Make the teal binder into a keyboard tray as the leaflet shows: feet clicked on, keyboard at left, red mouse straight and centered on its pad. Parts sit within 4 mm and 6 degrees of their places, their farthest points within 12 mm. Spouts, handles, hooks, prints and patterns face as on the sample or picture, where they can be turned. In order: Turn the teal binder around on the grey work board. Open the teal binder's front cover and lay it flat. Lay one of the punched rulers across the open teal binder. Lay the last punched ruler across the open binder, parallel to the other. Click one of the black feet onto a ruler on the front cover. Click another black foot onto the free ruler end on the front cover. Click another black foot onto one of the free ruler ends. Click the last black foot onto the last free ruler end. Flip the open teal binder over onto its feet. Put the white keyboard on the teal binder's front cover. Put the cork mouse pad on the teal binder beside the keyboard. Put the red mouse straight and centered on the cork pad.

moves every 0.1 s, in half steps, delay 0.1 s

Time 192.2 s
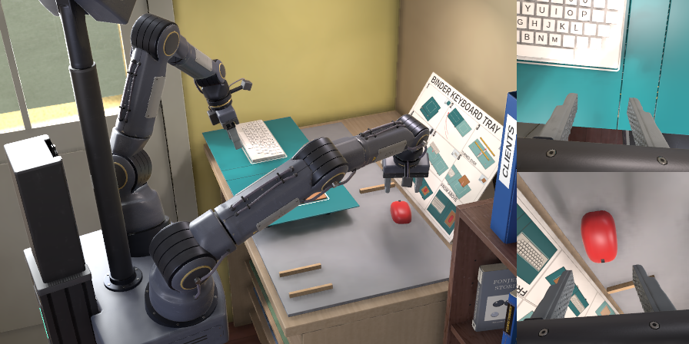C531 R584757646502592540400500504064e526691570 L473749707523597507529500404055e436644645

hold
R499498498
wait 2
R498506501
R498516508500498500500
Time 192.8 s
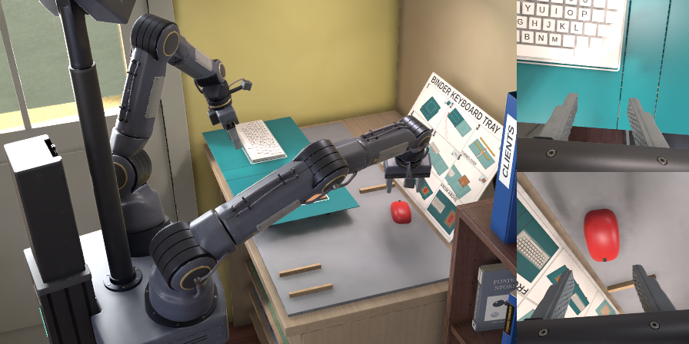C531 R584757647502591540400500504064e526691570 L473749707523597507529500404055e436644645

R498530516500496500500
R497544520500494500500
R496546514
R497542503
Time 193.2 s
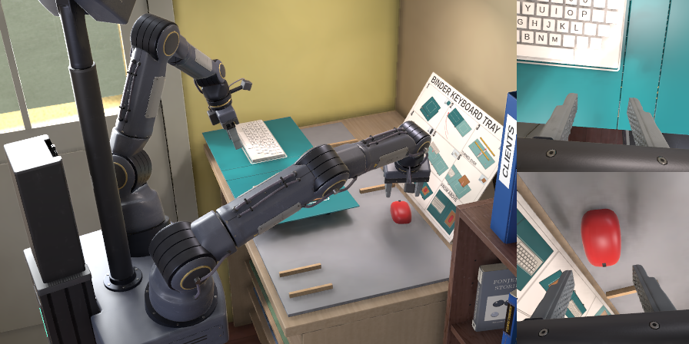C531 R584763650500592540400500501064e527697573 L473749707523597507529500404055e436644645

R499540498
R499540498
R499532498
R499522498
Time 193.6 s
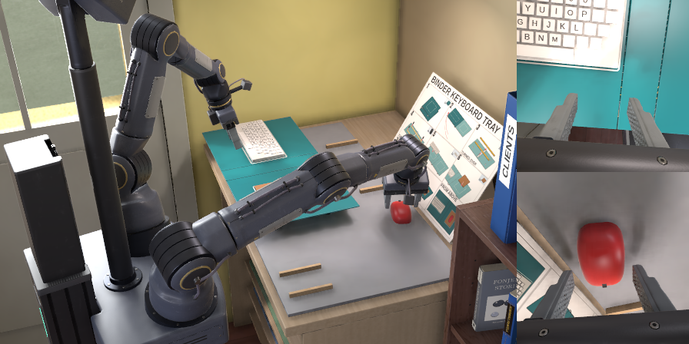C531 R584771651500591540400500501064e528702574 L473749707523597507529500404055e436644645

R499508498
hold
R498498499
hold
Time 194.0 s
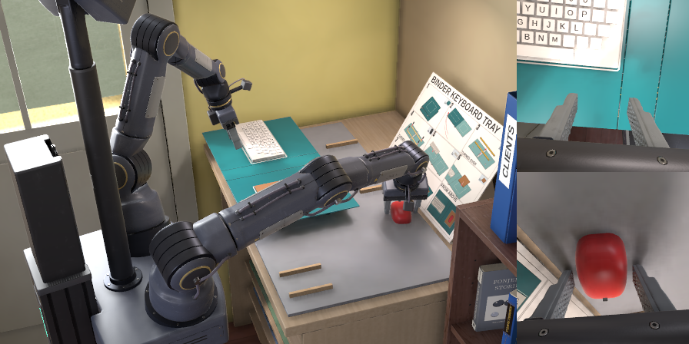C531 R584776650500591540400500501064e528703574 L473749707523597507529500404055e436644645

hold
R499498498500500500482
hold
hold
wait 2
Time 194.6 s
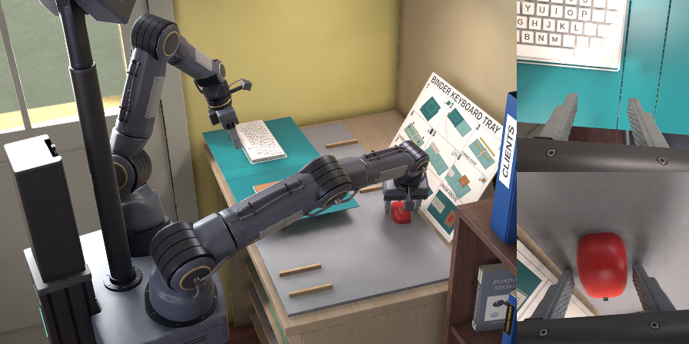C531 R584776650500592540400500501064e528704575 L473749707523597507529500404055e436644645

hold
hold
R498498499501500498494
hold
hold
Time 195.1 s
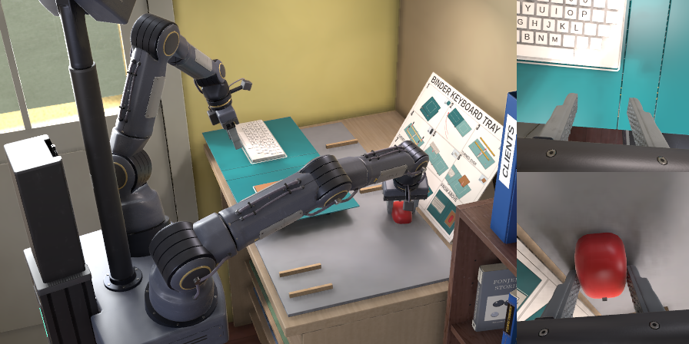C531 R584776651501591540400501501050e528703574 L473749707523597507529500404055e436644645

R499498498
R499496498
R499488498
R499478498
R496458499
R494438498
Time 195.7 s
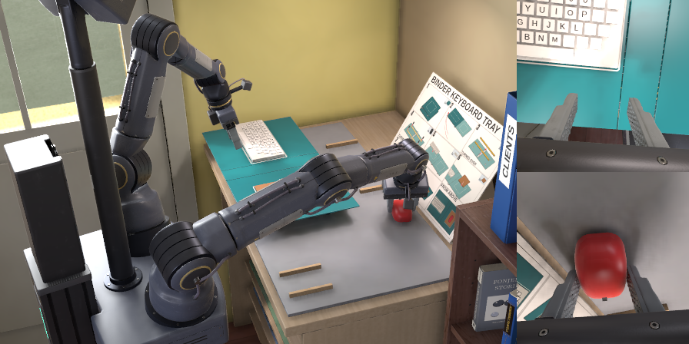C531 R584774650501591540400501501050e528702574 L473749707523597507529500404055e436644645

R488420499500504500500
R477416500499512502500
R460436504500522500500
R445462506500532500500
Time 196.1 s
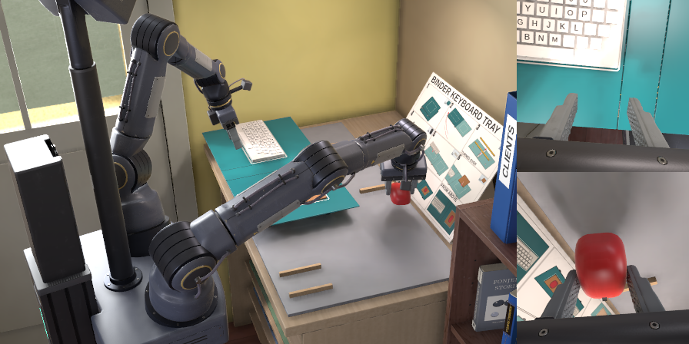C531 R582759651502592540400501505050e525692573 L473749707523597507529500404055e436644645

R436484506502536501500
R439494505502536501500
R441498503500536500500
R441496505500536500500
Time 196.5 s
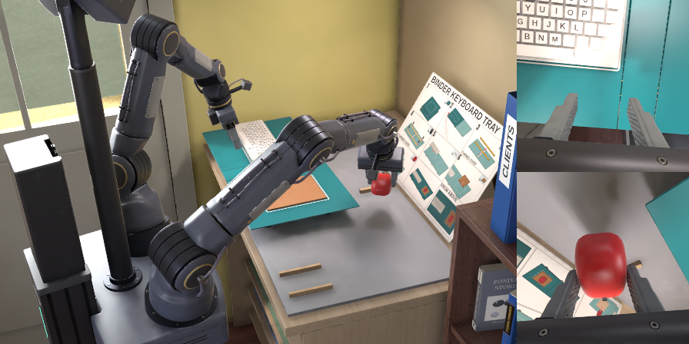C531 R570754653512591539404500529050e517676570 L473749707523597507529500404055e436644645

R441496505500536500500
R441496505499536502500
R441498503499536502500
R443496504500536500500
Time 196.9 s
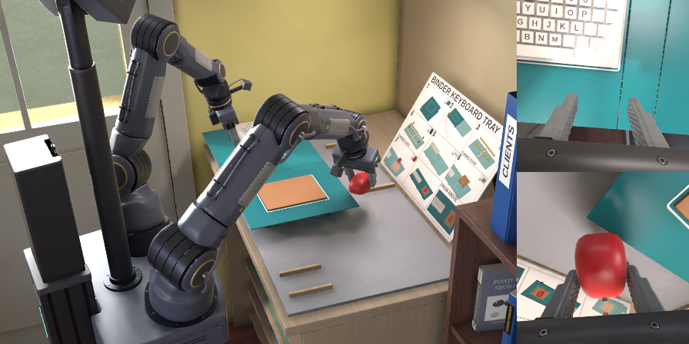C531 R557754654522591534415500553050e506666575 L473749707523597507529500404055e436644645

R441496505500536500500
R441498505500536500500
R439498505500536500500
R439498505500536500500
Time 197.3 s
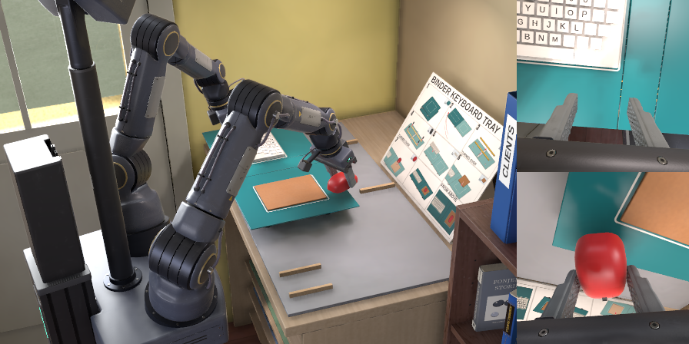C531 R545754656530591528433500574050e492660582 L473749707523597507529500404055e436644645

R441498503500536500500
R441498503500536500500
R441496503500534500500
R450496503500530500500
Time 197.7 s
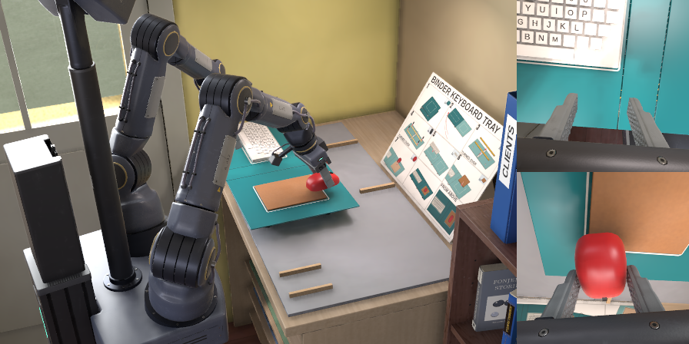C531 R534754657536591520452500588050e477658589 L473749707523597507529500404055e436644645

R463498501500522500500
R475498500500512500500
R488498499500506500500
hold
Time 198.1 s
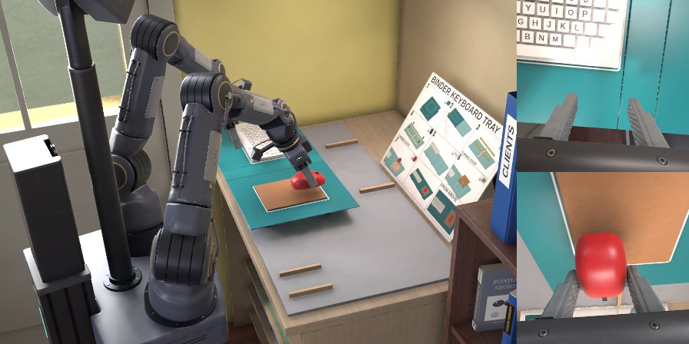C531 R524753658539591512470500595050e468658592 L473749707523597507529500404055e436644645

hold
hold
hold
R494500498
R487504501
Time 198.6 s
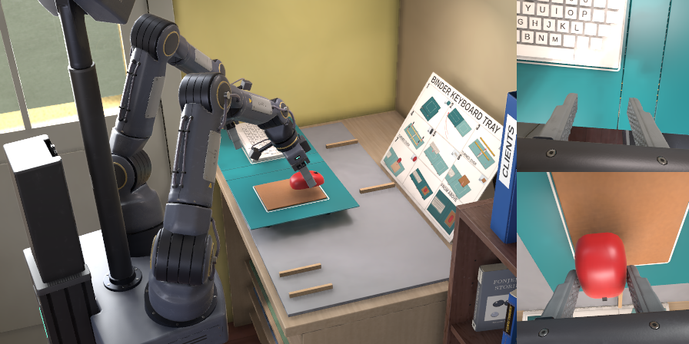C531 R523753658539591512471500596050e467659593 L473749707523597507529500404055e436644645

R476508506
R464512509
R456516511
R455518513
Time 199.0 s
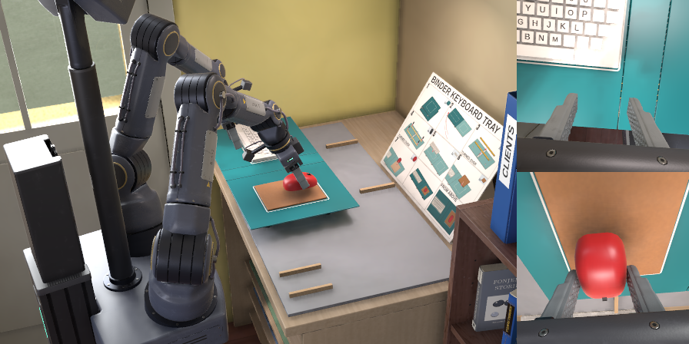C531 R518756660539591512471500596050e465659594 L473749707523597507529500404055e436644645

R466520510
R481522503
R492518500
R496512499
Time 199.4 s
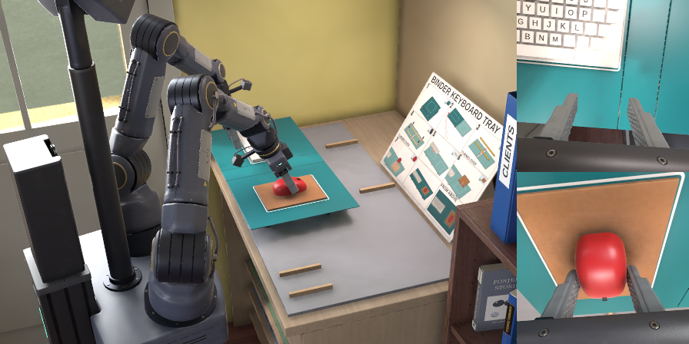C531 R512760662539591512471500596050e460661597 L473749707523597507529500404055e436644645

R499506498
hold
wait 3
R501498496
hold
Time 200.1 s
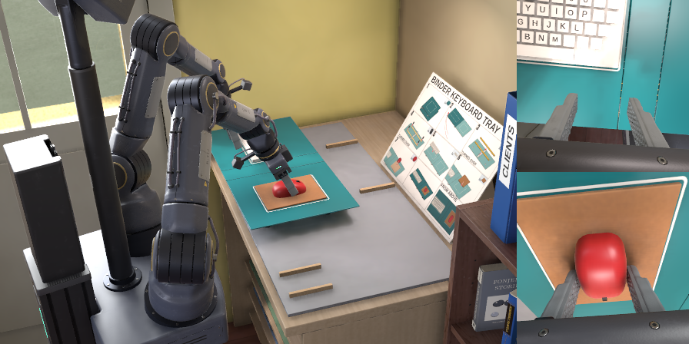C531 R512762662539591512471500596050e460662598 L473749707523597507529500404055e436644645

hold
hold
R499498498500498500518
hold
hold
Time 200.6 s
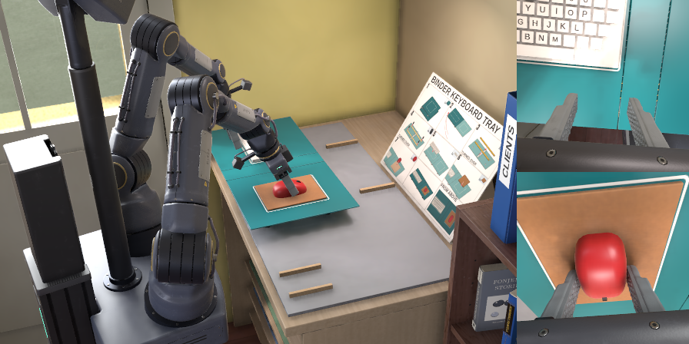C531 R512762662539591512471500596050e461662598 L473749707523597507529500404055e436644645

hold
hold
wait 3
R499488498 L499488498
R499472498 L499476498
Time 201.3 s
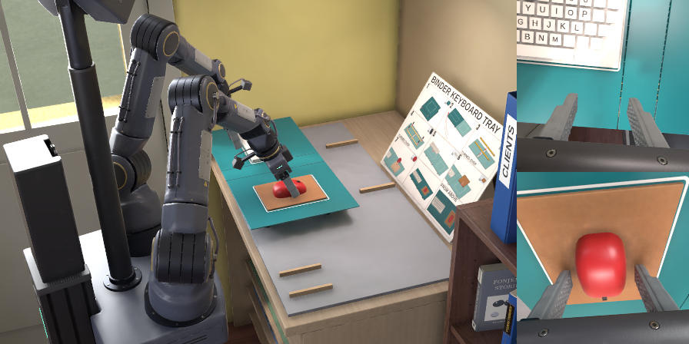C531 R512762662539591512470500595068e461662598 L473749707523597507529500404055e436644645

R497448497 L499460498
R491430496 L499450496
R468420489 L499454496
R445422482 L499468498
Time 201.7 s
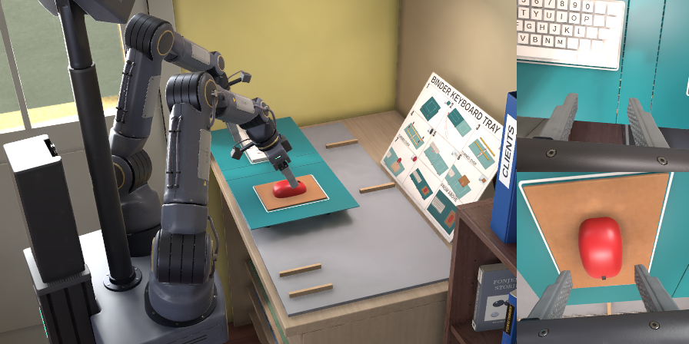C531 R511752662539591512470500595068e460658593 L473741707523597507529500404055e432642642

R435434479 L499484498
R437448479
R453464484
R472478489
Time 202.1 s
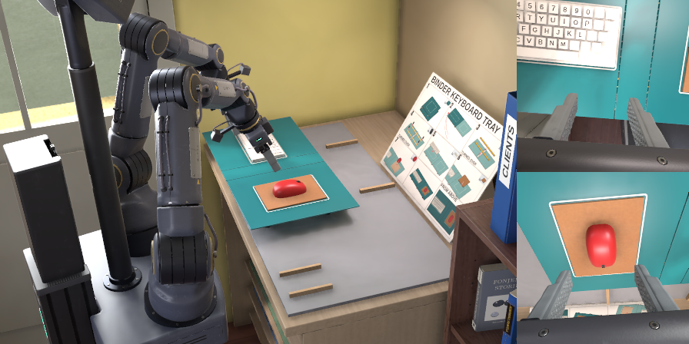C531 R500739659539591512470500595068e453651584 L473737707523597507529500404055e431641641

R487488495
hold
hold
R499500498
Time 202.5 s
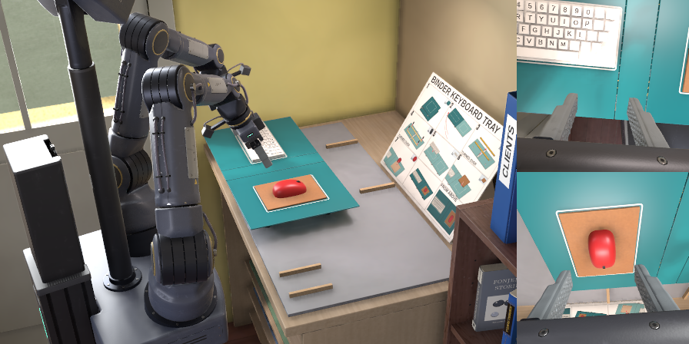C531 R495735657539591512470500595068e451649582 L473737707523597507529500404055e431642641

hold
hold
hold
L501498496
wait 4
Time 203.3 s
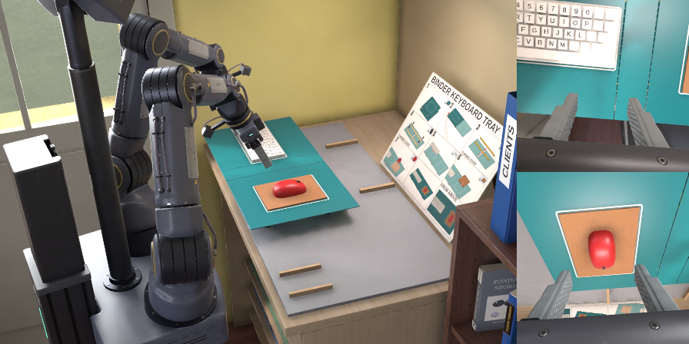C531 R495735657539591512470501595068e451649582 L474737707523597507529500404055e431642640

hold
hold
hold
hold
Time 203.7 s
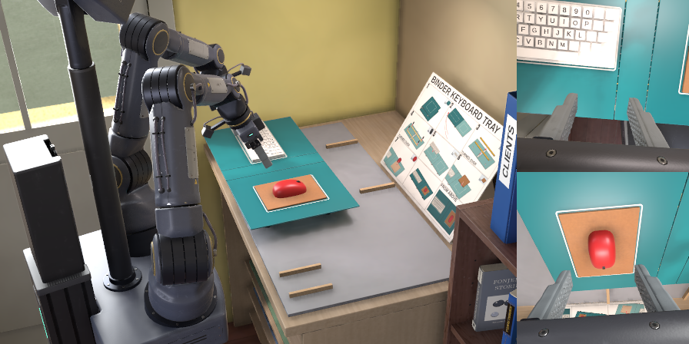C531 R495735657539591512470500595068e451649582 L474737707523597507529500404055e431642640

hold
hold
hold
hold
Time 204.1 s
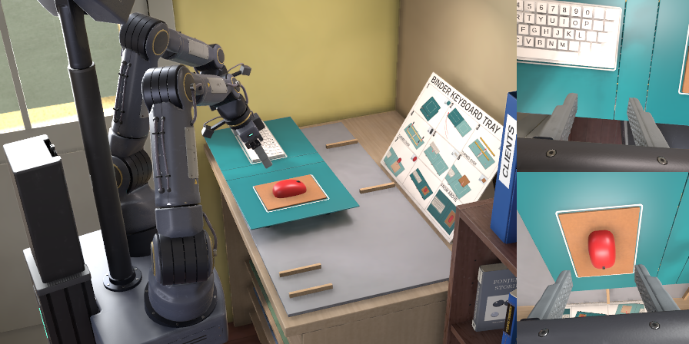C531 R495735657539591512470500595068e451649582 L474737707523597507529500404055e431642640

done
